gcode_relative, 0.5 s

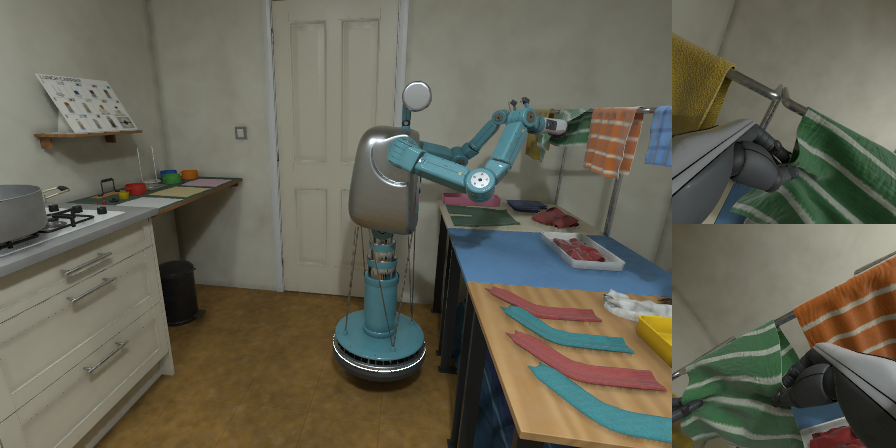R 625 -104 1252, 30 89 -34, 95 -31 0, 0, tips 15 42 126, 20 53 126, 3 49 126. L 683 110 1254, 35 -87 -34, -93 -38 0, 0, tips 20 -44 123, 26 -55 127, 5 -41 123. Base. Camera 74 -1643 1322, -17 94 -29, 98 18 0

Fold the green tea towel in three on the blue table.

T2 G91 G1 X6.5 Y19.8 Z-0.1 A0.0 B0.0 C2.1 S29.5
T2 M100 (thumb) -2.3 32.1 6.8
T2 M100 (index) 1.1 -32.7 4.5
T2 M100 (middle) 0.0 -27.5 3.2
